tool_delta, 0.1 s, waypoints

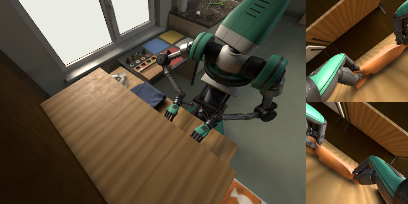R 71 910 461, -35 72 -60, -39 -69 -61, 0, tips 13 41 124, 22 53 126, 1 53 126, -13 47 122, -27 49 109. L 199 908 332, -54 74 -40, 59 67 45, 2, tips 17 -36 124, 21 -53 126, 4 -51 126, -13 -47 122, -27 -49 110. Base. Camera 949, -5 81 58, 100 6 0

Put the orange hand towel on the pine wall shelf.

R499501505505500500500t509544472i497473486m504487493r500500500l500500500 L500500500500500500498t505456474i497530485m501514492r500500500l499499500 B500500500
